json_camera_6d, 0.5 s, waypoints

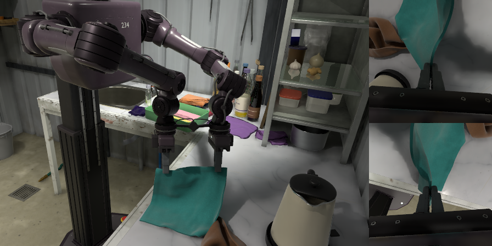R -61 149 926, -2 98 22, 12 22 -97, 4. L 110 148 948, -2 98 22, -12 -22 97, 3. Camera 676, 5 -91 -42
{"right": {"position": [-0.061, 0.149, 0.926], "rotation": [0.993, -0.009, 0.118, 0.117, 0.218, -0.969], "gripper": 0.004}, "left": {"position": [0.110, 0.148, 0.948], "rotation": [-0.992, 0.012, -0.123, -0.122, -0.218, 0.968], "gripper": 0.003}}

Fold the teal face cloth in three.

{"right": {"position": [-0.017, 0.118, 0.920], "rotation": [0.925, -0.118, 0.362, 0.376, 0.147, -0.915], "gripper": 0.000}, "left": {"position": [0.150, 0.097, 0.987], "rotation": [-0.924, 0.120, -0.363, -0.379, -0.152, 0.913], "gripper": 0.000}}
